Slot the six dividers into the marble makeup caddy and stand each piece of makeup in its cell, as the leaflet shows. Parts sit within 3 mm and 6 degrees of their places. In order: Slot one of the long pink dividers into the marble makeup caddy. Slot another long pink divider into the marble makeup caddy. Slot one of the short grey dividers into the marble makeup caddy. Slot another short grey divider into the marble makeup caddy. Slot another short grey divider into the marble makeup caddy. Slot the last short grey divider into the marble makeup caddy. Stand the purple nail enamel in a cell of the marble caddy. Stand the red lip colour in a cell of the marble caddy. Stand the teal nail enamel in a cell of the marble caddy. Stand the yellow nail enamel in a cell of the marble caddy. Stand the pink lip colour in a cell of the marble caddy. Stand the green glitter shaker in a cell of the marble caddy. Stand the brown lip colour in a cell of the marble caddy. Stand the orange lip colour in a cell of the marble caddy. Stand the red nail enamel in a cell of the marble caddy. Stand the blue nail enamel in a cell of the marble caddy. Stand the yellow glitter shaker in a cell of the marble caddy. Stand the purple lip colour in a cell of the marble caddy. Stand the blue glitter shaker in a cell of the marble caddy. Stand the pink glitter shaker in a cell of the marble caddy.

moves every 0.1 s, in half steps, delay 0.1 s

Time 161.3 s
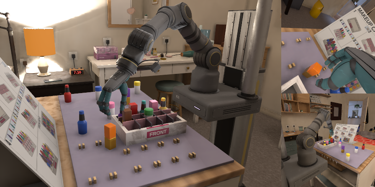C519 R483564398500600500428500430039t512514605i517565605m504565605e539497486

R490522484
R497510495
hold
hold
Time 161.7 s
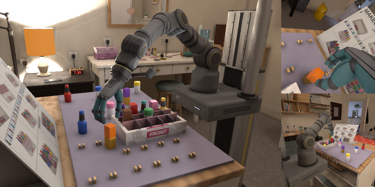C519 R481567395500600500431500428039t512514605i517565605m504565605e535504482

hold
R501512502
R501526502
R501536502
R501534502
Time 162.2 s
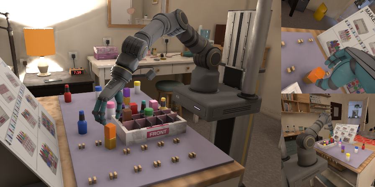C519 R482569395500600500431500428039t512514605i517565605m504565605e535504482

R501522502
hold
hold
R499500502
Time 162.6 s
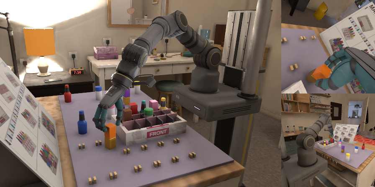C519 R482574395500600500431500428039t512514605i517565605m504565605e535505481

hold
Rt501507500i500497500m500498501
Rt500505501i501498501m499498501
Rt500505501i501498501m499498501
Rt500505500i501498501m499498501
Rt501507500m500498501
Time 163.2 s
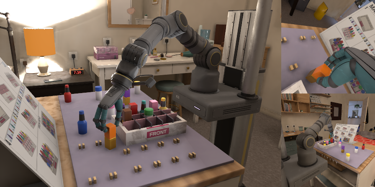C519 R482574395500600500431500428033t513518606i518563606m503563606e535505481

Rt501507499i501498500
Rt501506499i501498500m500498500
Rt501506499i500498500m500497500
Rt500507499
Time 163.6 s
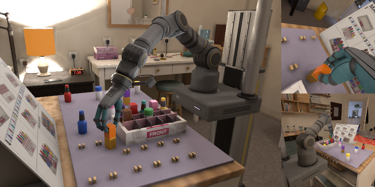C519 R482574395500600500431500428024t514525605i519561607m503561607e535505481

Rt499507498
Rt499507498
Rt499507498
Rm501497500
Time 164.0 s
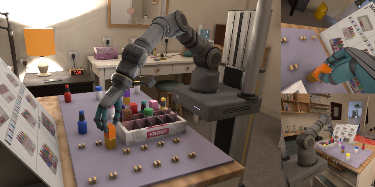C519 R482574395500600500431500428022t513527605i519562607m503561607e535505481

hold
R500496500
R501482502
R503462503
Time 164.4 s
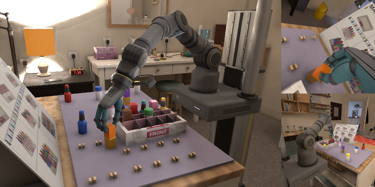C519 R482574395500600500431500428022t513528605i519562607m503562608e535505481

R511434511
R526414522
R551406542500502500500e539430552
R572412560500506500500
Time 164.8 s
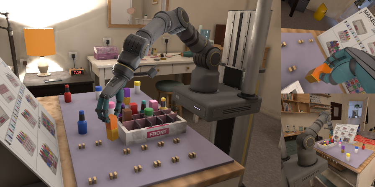C519 R483565396500600500431500428022t513528605i519562607m503562608e537500484

R590428573500516500500
R600444581499524498500
R606460588501530498500
R608470589501532498500
